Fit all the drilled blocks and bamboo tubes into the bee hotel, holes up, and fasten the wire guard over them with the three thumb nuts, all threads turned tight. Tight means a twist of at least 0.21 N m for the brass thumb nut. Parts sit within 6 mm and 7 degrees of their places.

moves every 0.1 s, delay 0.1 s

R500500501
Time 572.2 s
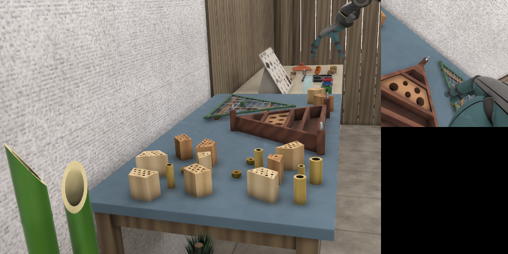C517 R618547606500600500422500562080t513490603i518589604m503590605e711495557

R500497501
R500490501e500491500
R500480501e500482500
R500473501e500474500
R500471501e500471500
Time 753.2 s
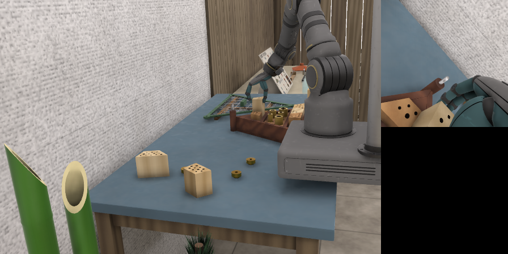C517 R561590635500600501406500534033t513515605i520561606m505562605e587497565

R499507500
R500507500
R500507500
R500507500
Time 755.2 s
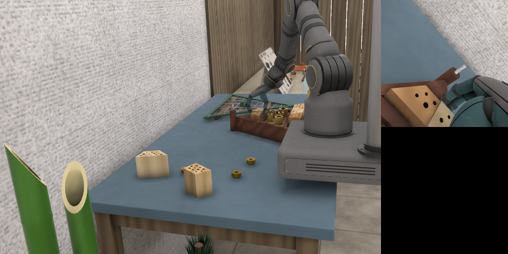C517 R560602635500600501406500534033t514515604i520561605m505561605e587502571

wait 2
R500500500t501513498i499494499m500494499
R500498500t500501500i500499500m500499500
R500497500t500499500i500501500m500501500
R500495500t500499500i500501500m500502500
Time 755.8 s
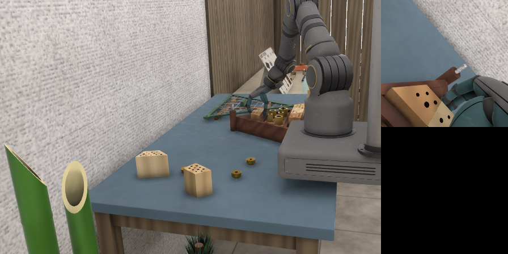C517 R560602635500600501406500534035t514514605i520562606m505562606e587502571

R499485500500501500500t500499500i500502500m500502500
R495474498500503500500i500501500m500500499
R478469487500513500500t500495500i500506500m500505500
R458471473500524500500t500490500i500511500m500511500
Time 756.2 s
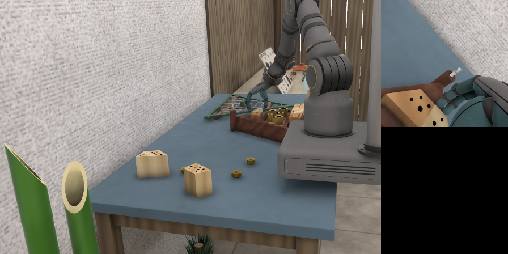C517 R560597635500600501407499535038t513513605i520564606m505564605e587501569

R440480459500533500500i500511500m500512500
R434488452500537500500t499494500m500508500
R444495456500533500500
R457498464500526500500
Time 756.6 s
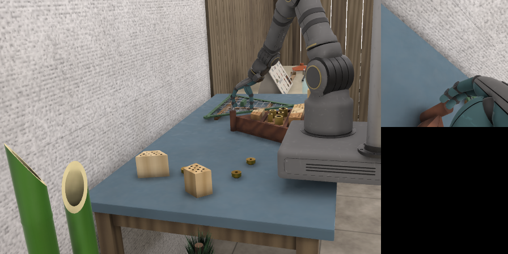C517 R543591624500600501423500564059t513503605i520575606m506575605e583492556

R469499472500520500500
R474500476499516500500
R475501477499515500500
R475501477499515500500
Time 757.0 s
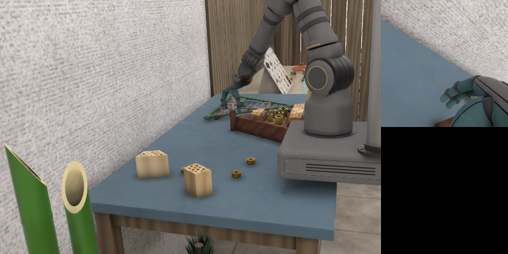C517 R533591614501600500439500579060t513503605i520576606m506576605e579489547

R476501476500515500500
R477499475500515500500
R478498475501515500500e460511449
R478497475501515500500
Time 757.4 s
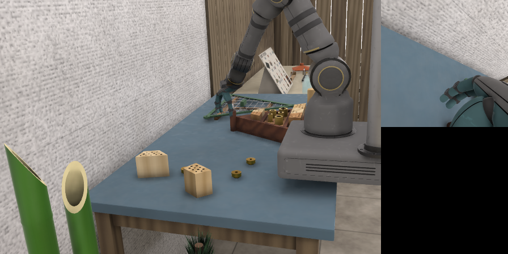C517 R526592607501600499452501588060t513503605i520576606m506576605e568490537

R477497474501516500500
R472498462500521500500e458541419
R465498447501528500500
R461497432501533501500
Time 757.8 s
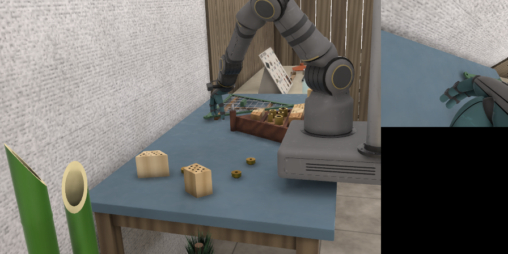C517 R519592598502600499469502595060t513503605i520576606m506576605e555497519

R461495422502537501500
R466496417502537501500
R472498414501538500500
R478500412501537500500
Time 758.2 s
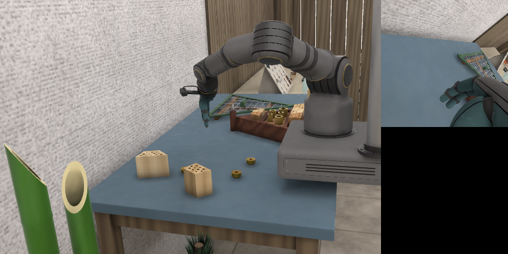C517 R507590575500600499506501600060t513503605i520576606m506576605e549521487

R482501411500536500500
R486501410500535500500e514528479
R489501410499534500500e512520485
R492501410499533499500e509514490
